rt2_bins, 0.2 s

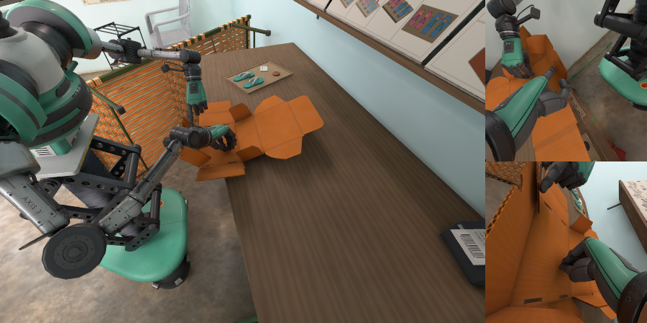R 503 -59 818, 41 -2 -91, 39 91 16, 0, tips 12 48 121, 21 45 123, 3 50 125, -12 51 122, -28 53 109. L 413 155 828, 1 8 -100, 10 99 8, 0, tips 39 -84 86, 25 -150 89, 5 -40 64, -10 -37 59, -21 -38 54. Base. Camera 476 -617 1369, 10 66 -75, 98 -20 -4

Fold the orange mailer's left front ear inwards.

0 128 128 128 128 128 128 255 128 128 128 128 128 128 128 128 128 128 128 128 128 128 128 134 132 135 129 128 139 255 128 128 128 131 128 128 128 128 128 128 128 128 128 128 128 128 128 128
